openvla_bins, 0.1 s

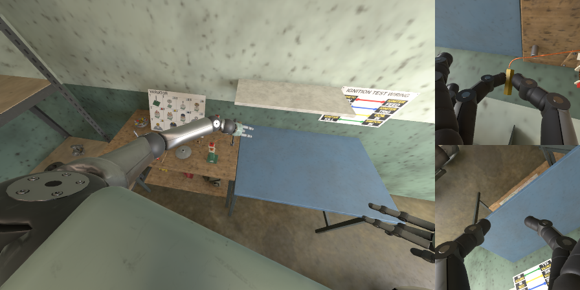R 502 260 387, 0 42 91, -71 -63 30, 46, tips 0 -32 145, 23 103 129, 0 31 147, -23 103 129. L 138 -91 917, 39 0 92, -90 -20 39, 3, tips 0 14 143, 23 -77 146, 0 -7 146, -23 -77 145. Base. Head 23 52. Camera 1651, 0 -61 -79

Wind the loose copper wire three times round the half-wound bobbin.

128 128 128 128 128 128 93 128 128 128 128 128 128 128 128 128 128 128 128 134 145 116 120 130 129 0 128 128 128 128 128 128 128 128 128 128 128 128 128 128 128 128 128
